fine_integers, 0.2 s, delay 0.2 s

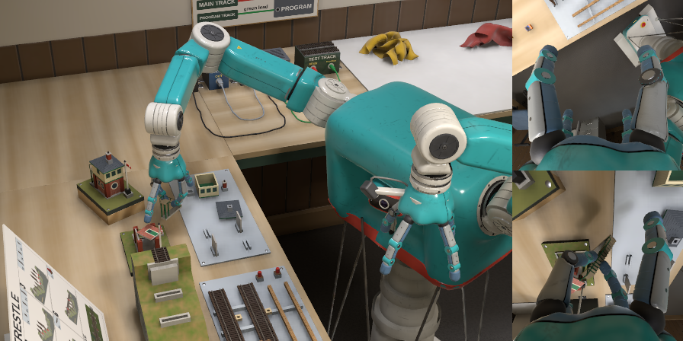R 483 -325 879, -1 -1 -100, -37 93 0, 7, tips 0 -10 122, 79 0 120, 0 11 122, -81 0 120. L 412 325 1133, 0 0 -100, 0 -100 0, 126, tips 0 73 123, 73 0 123, 0 -73 123, -73 0 123. Base. Camera 1197 927 1919, -51 -66 -56, -80 60 1
48324,-32499,87892,5900,-30780,70,738,0,-990,12211,7911,0,12030,0,1088,12153,-8069,0,11980,41160,32476,113269,31387,18,-3,12610,0,7271,12312,7279,0,12308,0,-7279,12308,-7279,0,12309,0,0,0

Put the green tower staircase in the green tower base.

53914,-32202,87818,-3599,-31205,45,0,0,-246,11821,7611,0,12130,0,21,11567,-7869,0,12080,41187,32506,113215,31384,24,-21,12610,0,7273,12312,7281,0,12308,0,-7280,12308,-7280,0,12308,1,1,1
